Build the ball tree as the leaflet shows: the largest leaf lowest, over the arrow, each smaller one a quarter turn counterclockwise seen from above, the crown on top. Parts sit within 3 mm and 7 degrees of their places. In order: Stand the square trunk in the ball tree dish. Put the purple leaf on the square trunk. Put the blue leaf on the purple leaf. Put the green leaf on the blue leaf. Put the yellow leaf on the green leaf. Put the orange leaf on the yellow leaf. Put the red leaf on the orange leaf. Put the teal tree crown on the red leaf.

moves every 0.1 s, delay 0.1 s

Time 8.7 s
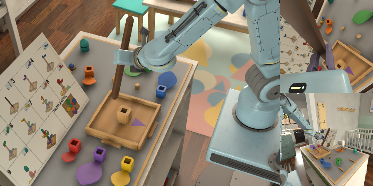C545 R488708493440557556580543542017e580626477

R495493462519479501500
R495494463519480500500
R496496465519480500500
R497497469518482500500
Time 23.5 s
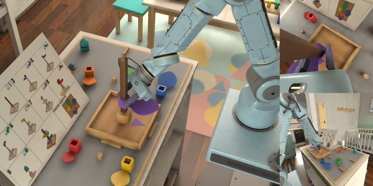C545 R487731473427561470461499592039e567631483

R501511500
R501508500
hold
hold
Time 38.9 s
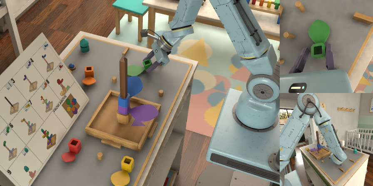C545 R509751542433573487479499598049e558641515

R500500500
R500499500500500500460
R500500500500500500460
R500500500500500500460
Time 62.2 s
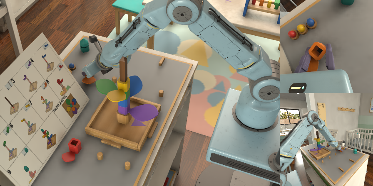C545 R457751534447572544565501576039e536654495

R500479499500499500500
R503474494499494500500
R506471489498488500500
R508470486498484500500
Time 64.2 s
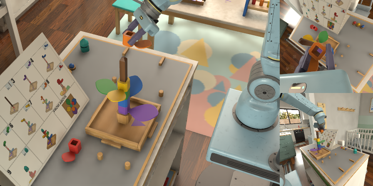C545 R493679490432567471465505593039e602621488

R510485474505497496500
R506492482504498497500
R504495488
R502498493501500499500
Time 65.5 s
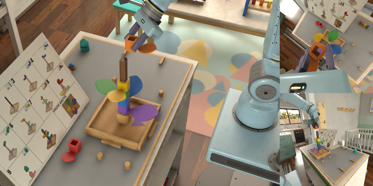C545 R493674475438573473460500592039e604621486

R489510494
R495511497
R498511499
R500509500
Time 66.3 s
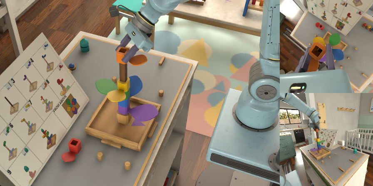C545 R487682473437573472460501592039e597622487

R500526501
R500530501
R500531500
R500526500
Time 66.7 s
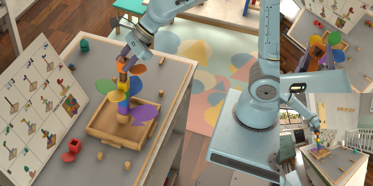C545 R487693473437573472460501592039e594622488

R500518500
R501512500
R500508500
R500504500
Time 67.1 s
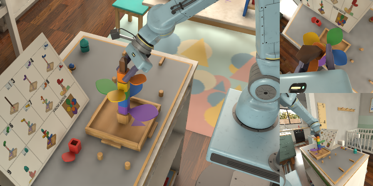C545 R487702473437573472460501592039e589623490

hold
R500502500500499499500
hold
hold
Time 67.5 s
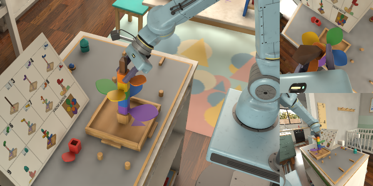C545 R487702473437573472460501591039e589623490

R500501500
R500500500500500500516
hold
hold
hold
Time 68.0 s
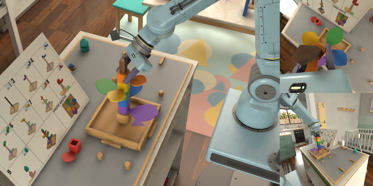C545 R487702473438573472459501591049e589623490

R500499501
R503495504
R507489507
R512485508
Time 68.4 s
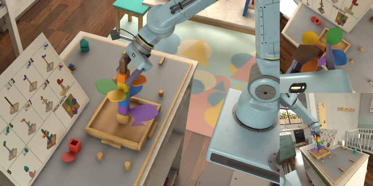C545 R488701474438573472459501591055e590623490

R514483508
R515478508500502501500
R513473507501504504500
R505464502502508511500
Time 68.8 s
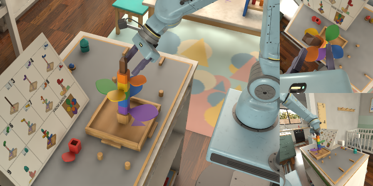C545 R493694477437572472460501592055e599622487

R495458496502513518500
R486464485499515520500
R479475477495516519500
R476490472492517515500
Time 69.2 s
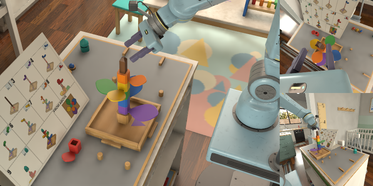C545 R492677475418556485477493597055e610621483

R476501468489517511500
R475514465487517507500
R475525465486517503500
R476535468487518499500
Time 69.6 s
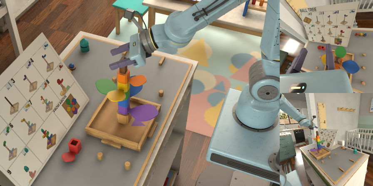C545 R482677462408540500503507600055e599622484

R478542471489519496500
R480547474492519494500
R481549477494519493500
R482550481497520492500
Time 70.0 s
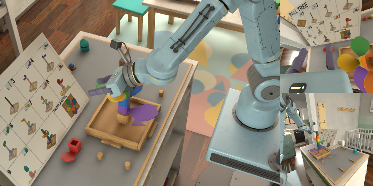C545 R472694450413546519532522592055e573628480

R484550484500521491500
R485552486503522491500
R487551488505523492500e459544456
R488548490507524493500
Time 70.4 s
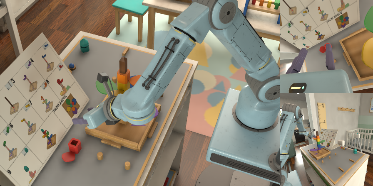C545 R464717443430557544562517577055e550644467

R490542492509524495500
R493534495508522496500
R495524495507517498500
R497513497505512499500
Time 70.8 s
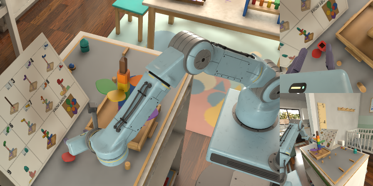C545 R460736439456556570586503551055e536665448

R498507497504508500500
R499503499
R500502499501501500500
R500501501500501500500
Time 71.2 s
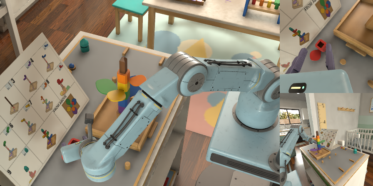C545 R459740438466552579592500539055e533675441

hold
hold
R499505503
R498511506
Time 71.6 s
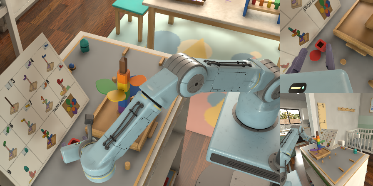C545 R459740438467552579592500538055e533675441

R496517510
R496519511500500501500
R496518510
R496515508
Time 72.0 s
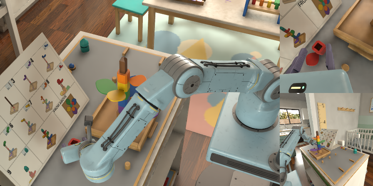C545 R458747442467551579592501538055e531678442

R495511506
R495508504
R498505502
hold
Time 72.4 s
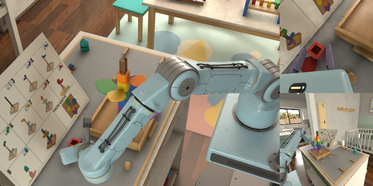C545 R456752444467551579592501538055e528681443

R500500500
R500500500500500500460
R500500500500501500460
R500500500500500500460
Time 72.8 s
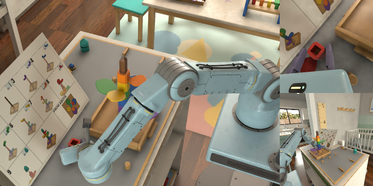C545 R456752445467551579592501538053e528682443

R500500500500500500460
R501500500500500500490
R501500500500500500490
R501500500500500500490
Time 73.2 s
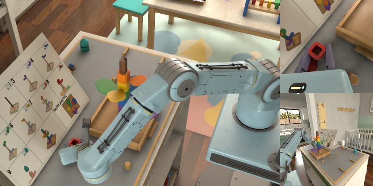C545 R455752445467551579592501538039e528682443

hold
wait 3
R501492500
R501485500
R502479500
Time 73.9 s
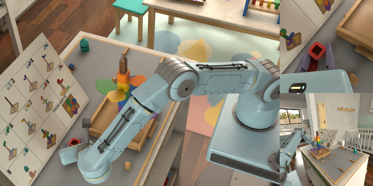C545 R455751445467551579592501538039e528681443

R502477501500501500500e504487505
R502470503497506503500
R502467506494511506500
R505467508490516509500
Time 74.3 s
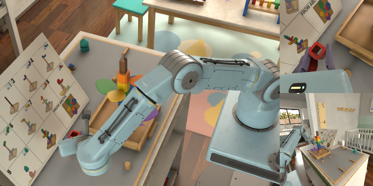C545 R456741445469552579594503535039e531675445

R507469511488520511500
R507472513487523511500
R508476512487524511500
R508479512487524510500
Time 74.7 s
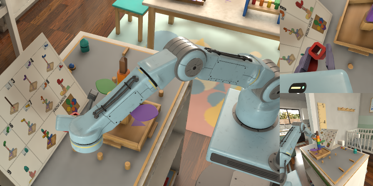C545 R459727450483562577598522505039e533668450

R508481511487524509500
R509484511487524508500
R509484510487525508500
R509485510488526507500
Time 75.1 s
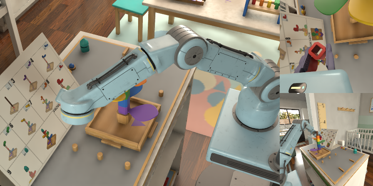C545 R462719454499575566588532464039e534663457

R508486510488526506500e499494520
R508486509488526504500e499495522
R509486509488527503500
R508486508488527502500
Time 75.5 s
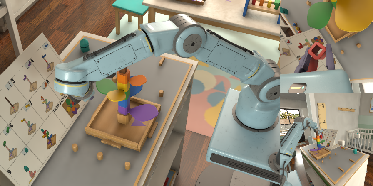C545 R466712459515587548563529428039e533660465

R508486508489527502500
R507486509489526500500
R507486508488526499500
R506486509488527498500
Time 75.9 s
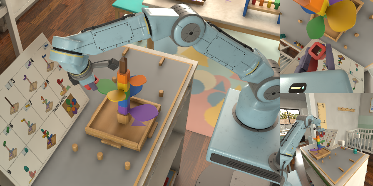C545 R470706462527593524528516405039e534658473

R506485509489526496500
R506484509489526495500
R505484510489526494500
R505482511488526492500
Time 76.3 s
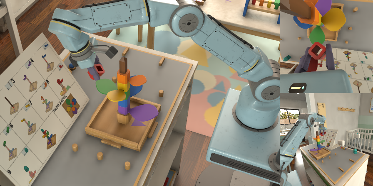C545 R472699466535593494488498401039e534656483

R505482512488526491500
R506481512489524490500
R506480512489524489500
R506480513488524487500
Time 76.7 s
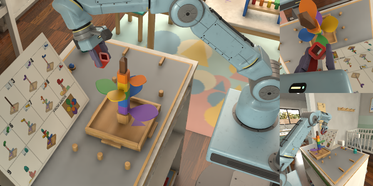C545 R475691471539585464450486414039e536654492

R507478513488523486500
R508477511489521485500
R509477509490520484500
R508479507491516486500
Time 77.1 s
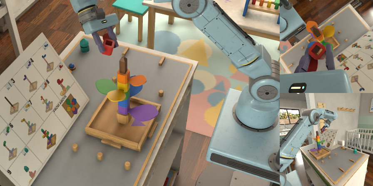C545 R478681476537568437421487440039e539651500

R507482504493512488500e510493510
R506488502496509491500e508495508
R504492501497505494500e506497505
R503495500498503497500e503498503
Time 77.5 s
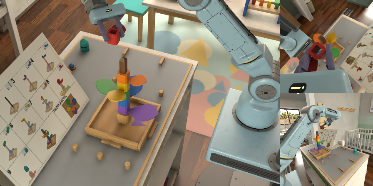C545 R481674478534554423409498458039e544648504

R501497500e502498501
hold
hold
hold
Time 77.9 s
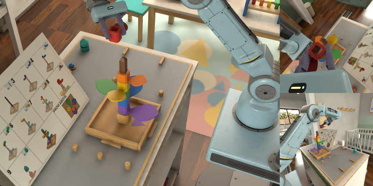C545 R482672478534552421408500461039e545648505

R503501494500500499500
R506501488
R509500481
R510501479
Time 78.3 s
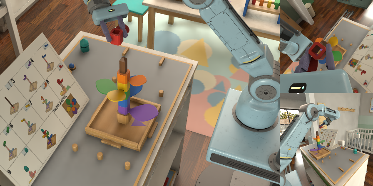C545 R484673475534551421408500460039e546646503

R510504478
R509507480
R507509486
R504509492
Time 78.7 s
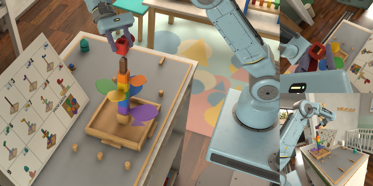C545 R488675466534551421408500460039e550642496

R502510497
R501510499
R500508500
R499509500
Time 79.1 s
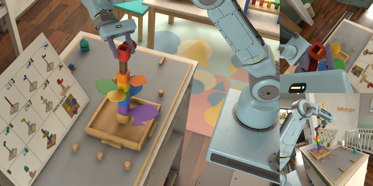C545 R489679464534551421408500461039e551641494

R500510500
R500512501
R500517501
R500521501
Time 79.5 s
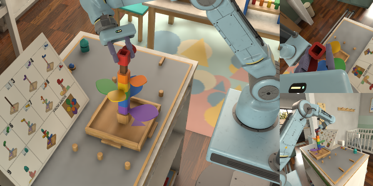C545 R488684465534551421408500461039e550641494

R500519501
R500515501
R500511500
R500508500
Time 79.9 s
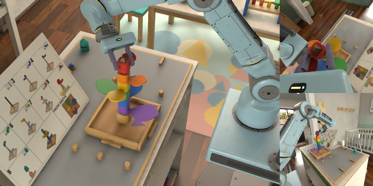C545 R488691465534551421408500461039e548643494

R500504500
hold
hold
R499500501
R499500502500500500516
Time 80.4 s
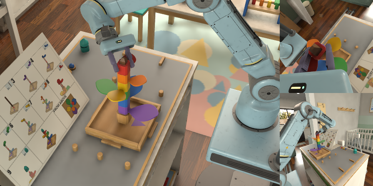C545 R488693465534551421408500461039e548643494

hold
hold
hold
R499499501
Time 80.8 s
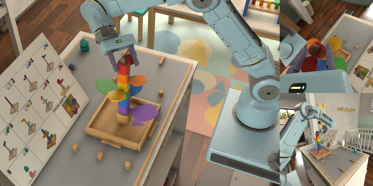C545 R488693465534551421408500461055e548643494

R496496505
R492493509
R491491514
R491489518
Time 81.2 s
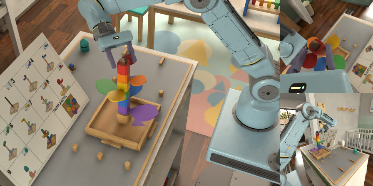C545 R485691468534551421408500460055e546644496

R492488523500499501500
R495490528502497503494
R501497537506492508500
R507506544510486512500
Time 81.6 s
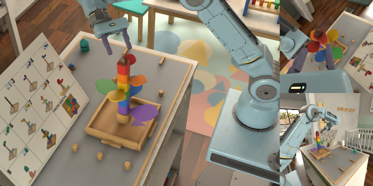C545 R483686479535555424410498457049e544647502

R511515543512481514500
R512521538513477513500
R511523534513475511500
R509525532512474509500
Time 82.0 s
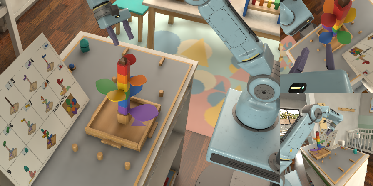C545 R487693497541574447428492432049e546648510

R508525529511473507500
R506524528510473505500
R504524528509472503500
R502523527509472501500
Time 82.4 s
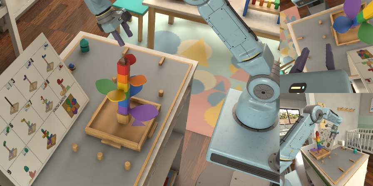C545 R490704511549584478461498408049e545649511

R500522526509471499500
R499521525509471498500
R497520525508471497500
R495519524507472496500
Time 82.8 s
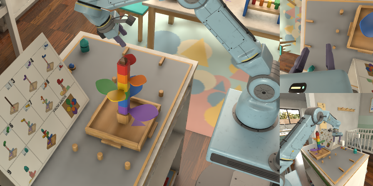C545 R490713522553584511503511401049e542651510

R492518523507472494500
R490517522508471493500
R488516522508471493500
R487515521507472492500
